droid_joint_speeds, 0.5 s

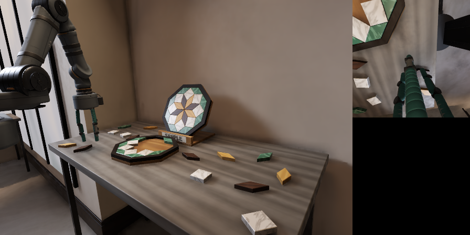R joints 23 -51 23 140 -7 18 80, 424 55 66, 1 -1 -100, -81 -59 -1, 56. Torso joints 768. Base. Camera 76 -834 317, 70 68 -21, 69 -72 -6

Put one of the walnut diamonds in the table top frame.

[0.04, -0.52, 0.16, -0.08, 0.03, -0.10, 0.52, 0.56, 0.000, 0.000, 0.000, 0.000]
